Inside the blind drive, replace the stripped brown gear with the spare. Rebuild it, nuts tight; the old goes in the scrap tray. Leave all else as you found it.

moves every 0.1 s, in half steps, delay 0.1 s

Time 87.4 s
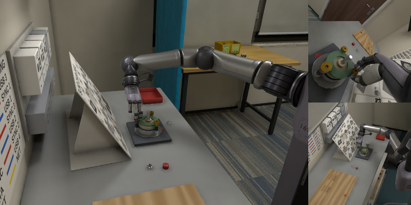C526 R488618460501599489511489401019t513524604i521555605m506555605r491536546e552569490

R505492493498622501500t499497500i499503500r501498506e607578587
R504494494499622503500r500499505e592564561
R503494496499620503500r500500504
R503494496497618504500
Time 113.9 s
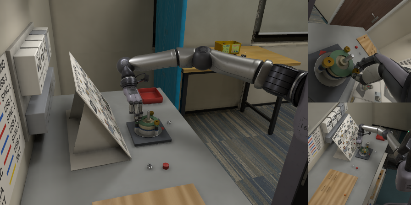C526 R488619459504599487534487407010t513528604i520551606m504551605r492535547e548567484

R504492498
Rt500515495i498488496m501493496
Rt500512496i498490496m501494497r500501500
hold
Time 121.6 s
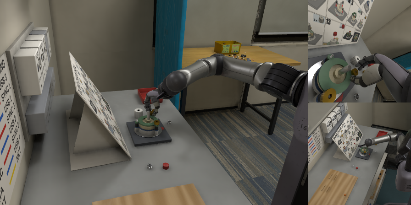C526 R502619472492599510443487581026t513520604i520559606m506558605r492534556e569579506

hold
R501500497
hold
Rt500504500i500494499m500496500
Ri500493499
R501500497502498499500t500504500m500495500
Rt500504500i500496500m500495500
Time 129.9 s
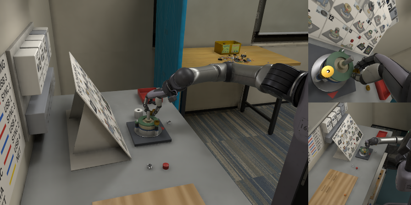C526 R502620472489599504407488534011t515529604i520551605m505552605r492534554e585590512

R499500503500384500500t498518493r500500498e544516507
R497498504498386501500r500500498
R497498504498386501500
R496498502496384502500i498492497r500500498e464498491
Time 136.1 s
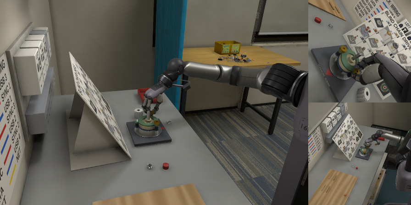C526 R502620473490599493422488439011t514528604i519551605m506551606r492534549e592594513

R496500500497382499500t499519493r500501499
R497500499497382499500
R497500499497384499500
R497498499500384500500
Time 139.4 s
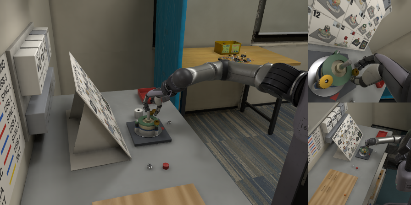C526 R502619472491599508425488566027t513520604i520559605m505559605r492534555e577586510

R500502500
hold
hold
hold
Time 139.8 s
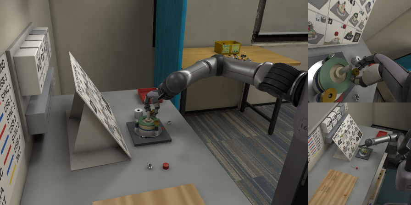C526 R502620472492599510441487580027t513520604i520559605m505559605r492534555e569580506

Rt499504500i500496500m500495500
R501498497500498500500i500495500
R501498497500496500500t500505500i500495500m500494500
Rt500504500i500495500m500494500
R502498499500496500500t500504500i500495500m500494500
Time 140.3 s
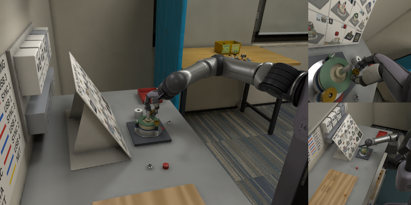C526 R502620472493599510440487579019t512523604i520555605m505555605r492534555e569580506

R502500499500494500500t500504500i500495500m500499500
R502500499500478500500t500501500i500499500m500498499
R502500499500456500500t501509497i499496498m499494497r500500499
R502500499500426500500t501515495i499493497m499491496r500500498
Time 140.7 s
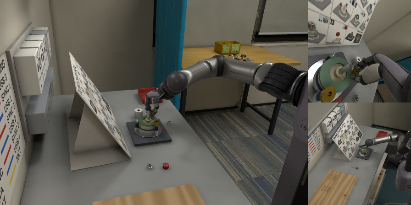C526 R502620472492599510437487576014t513525605i520552606m506552606r492534555e571581507

R503500501500402500500t501517494i499491497m499491496
R503498501501388502500m500491496r500500498
R504498503501384502500t501518494i498491497m500490496r500500498
R501498502501382502500t500519493i498490496m500489495r500500498e571534511
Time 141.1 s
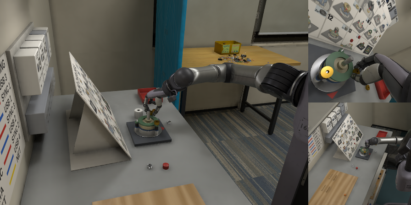C526 R502620472489599504407488535011t514527604i520551605m505551605r492534553e585591512

R501498502498382501500r500500498
R499498503498382501500t500518493r500500498
R499498503498384501500e487500497
R498498501498384501500r500500498
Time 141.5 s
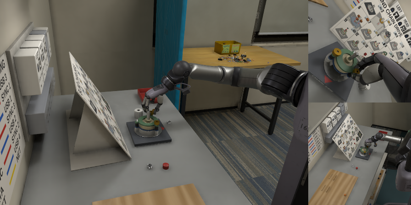C526 R502620472489599496406489467011t513528604i520551605m505551605r492534550e594595513

R498498501498382501500
R497498499498380501500
R497498499498380501500r500501499
R497498499497380499500
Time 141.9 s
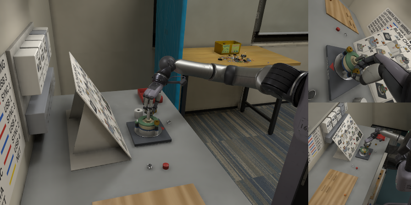C526 R502620473494599490449488415011t514528604i520551605m505551605r492534549e585592512

R496498497499382498500
R496498497500382500500
R496498497500384500500t499518493r500501499
R496496497500398500500
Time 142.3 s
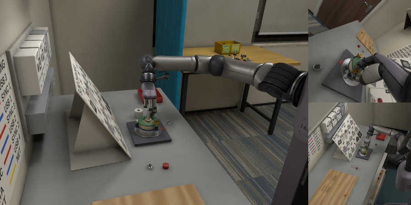C526 R502620473502599487517487402011t514527604i520550605m505551605r492535548e567578505

R498496496502416499500
R498498496502446499500
R500498496
hold
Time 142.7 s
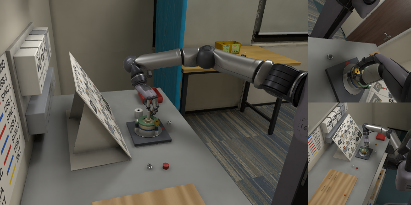C526 R501620473508599490564487424011t513527604i520550605m505551605r492536547e553568491

hold
hold
Rt499510497i499495499m500495498
R500496496500506500500t500501500i500499500m500499500
R501492497500530500500t500499500i500501500m500501500
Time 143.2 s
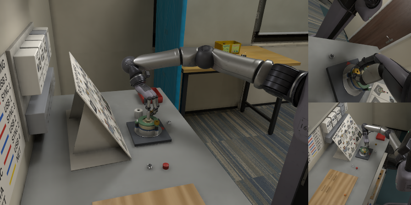C526 R501620473508599490567487427011t513527604i520551605m505551605r492536547e552568489

R502488499502560499500t500497500i500503500m500503500
R504486500501590497500t500497500i500504500m500504500
R505486497499610498500t499495500i500505500m500506500r500499502
R504488496498620501500i500505500r500499504
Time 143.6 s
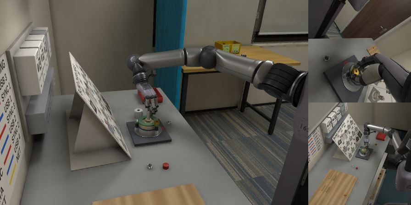C526 R501619473505599489543488410018t514524604i520554605m505555606r492536547e559571498

R503492496498626501500i500503500r500499505
R504494498498628501500r500499505
R504496498500628500500m500502500r500499504
R504496498500626500500r500500503
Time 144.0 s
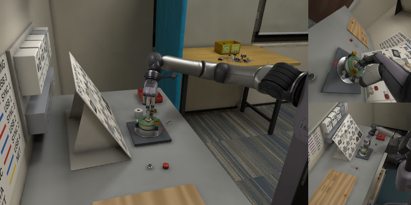C526 R501618473496599488472488405026t513520604i520558605m505559606r492534552e578591509

R505496497498626501500
R504498494498626501500e553510511
R504498494498626501500m500499500
R499498494499626503500
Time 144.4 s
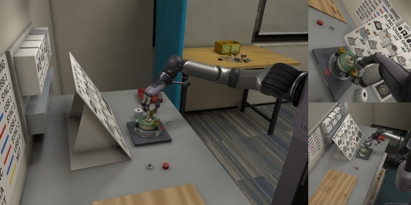C526 R502617473490599494414488450026t513520604i520558605m505559606r492534555e593596513

R497498495499628503500
R497502495501628502500
R498506496501626502500
R498510496501614502500
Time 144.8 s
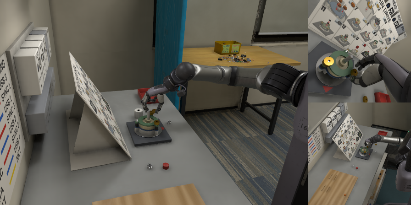C526 R502618472489599503403488522026t513520604i520558605m505559605r492534555e588593512

R497510499502598504500
R498506501503566501500
R500502500
hold
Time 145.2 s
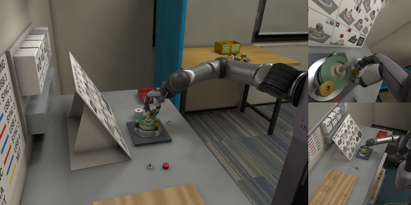C526 R502620472491599509432487573026t513520604i520558605m505558605r492534555e573583508

hold
hold
R501498497500498500500t500504500i500495500m500495500
hold
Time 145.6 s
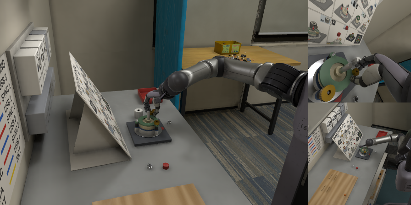C526 R502620472492599510436487576026t513520604i520558605m505558605r492534555e571582507

R501498497500496500500t500504500i500494500m500494500
Rt500504500i500494500m500494500
R502498499500496500500i500494500m500494500
R502498499500494500500t500504500m500499499
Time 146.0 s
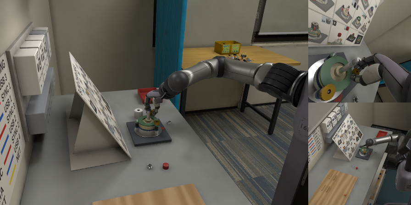C526 R502619472492599510435487574015t513525604i520552606m506552606r492534555e571582507

R502500499500478500500t500506498i499496498m500496497
R502500499500458500500t501514495i498493497m499492496r500500498
R502500499500428500500t501517494i498491496m499490496e571556525
R503498501500404500500t501514495i498492497m499492497r500500498
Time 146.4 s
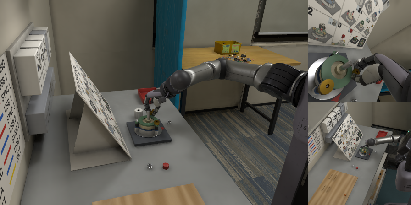C526 R501620472491599508423488563012t513526604i520550605m505551605r492534554e575585509

R503498501500390500500t501515495i498491497m500491496r500500498
R504498503500386500500t501517494m500490496r500500498
R504500503500384500500t501518493i498490496m500490495r500500498
R501500502498384501500r500500498e538516505
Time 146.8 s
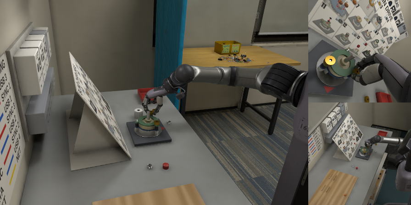C526 R502620472489599501401489505011t514527604i520550605m505551605r492534552e589594513

R501498502497384504500r500500498
R499498503497386504500
R498498501498386501500t500517493r500500498e454494490
R498498501498384501500
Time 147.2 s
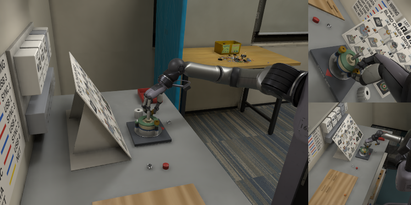C526 R502620473490599493420488441011t514528604i519551605m505551605r492534550e593595513

R497498499498382501500
R497498499498382501500m499490496r500501499
R497498499500382500500
R497498499499384498500
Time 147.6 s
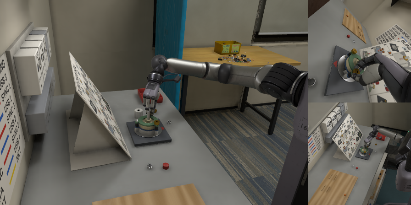C526 R502620473497599488476487404011t514527603i519550605m505551605r492535548e580591510

R497498499499384498500
R496496500500388500500t499518494r499501499
R496496497500400500500
R496496497500418500500
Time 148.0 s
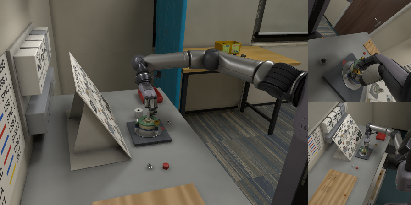C526 R502620473505599488542487410011t514527603i519550605m504551605r491536547e562573500

R498498496500448500500
hold
hold
hold
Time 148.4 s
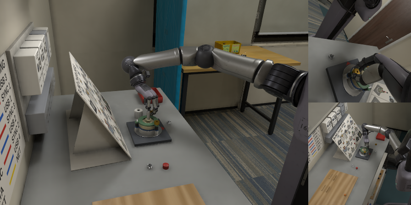C526 R501620473508599490567487427011t514527604i519550605m504551605r491536547e552567489

Rt498518493
Rt498513496i499492498m500492497
Rt499505499i500497499m500497499
R500496496502506499500t500499500i500501500m500501500
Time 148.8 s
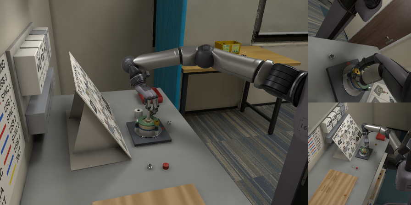C526 R501620473508599490567487427011t513527604i520550605m504551605r491536547e552567489

R501494497502530499500t500498500i500502500m500502500
R502488499502558499500t500497500i499503500m500503500
R504484500500590500500t500496500i499504500m500504500
R505484497500610500500t500496500i500506500m500505500r500499504
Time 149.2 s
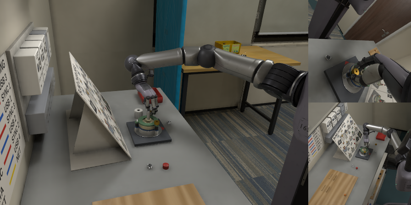C526 R501619473507599490550488414018t513524604i519554606m505554606r491536547e555568493

R504490496498620501500e616634578
R502494495498626501500t499498500m501503500r500499504e613622555
R502496499498628501500r501499504
R504496498500628500500r501499504e603574526
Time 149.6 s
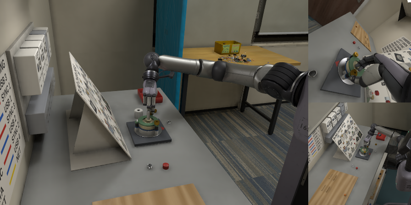C526 R501617473498599488482488402025t513520604i520559606m505558605r491535551e573587508

R504496498500626500500r500499504
R505496497498626501500e574532514
R503498496498626501500r500500501
R502498495498626501500e525504505
